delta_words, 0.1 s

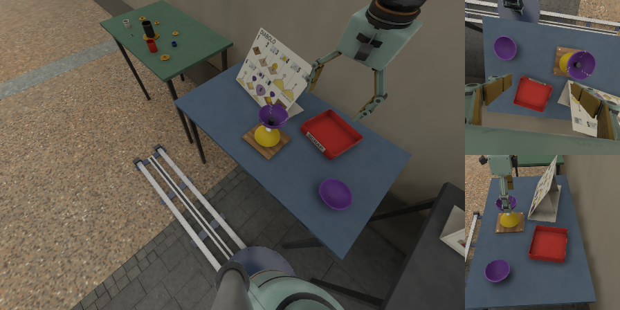R 325 427 431, 0 100 0, -68 0 73, 159. Camera 758, 0 88 48, 100 0 0

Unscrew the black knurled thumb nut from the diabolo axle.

R left 35 down 11 away 20 tipaway 0 close 40
